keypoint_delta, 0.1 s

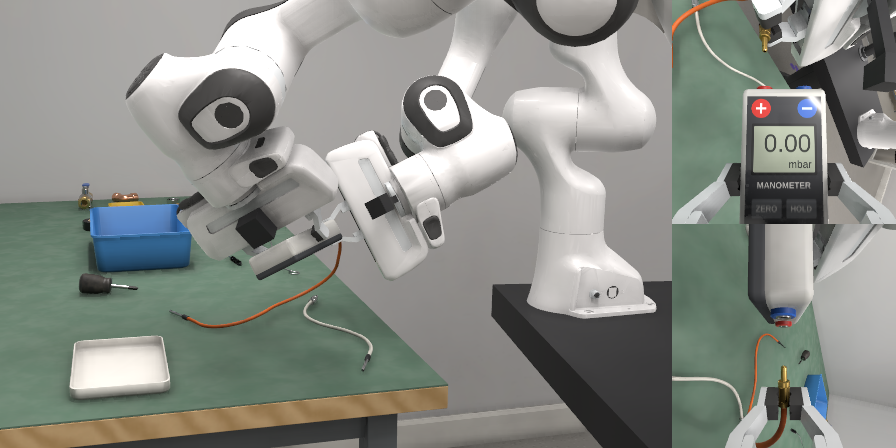R -3 273 1273, -89 44 -13, -45 -87 20, 9. L -52 261 1145, 59 76 28, 79 -50 -35, 65. Camera 418, 0 20 98, 100 -1 0

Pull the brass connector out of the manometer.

R500500500496493501504507498 L501501498489508507504496499
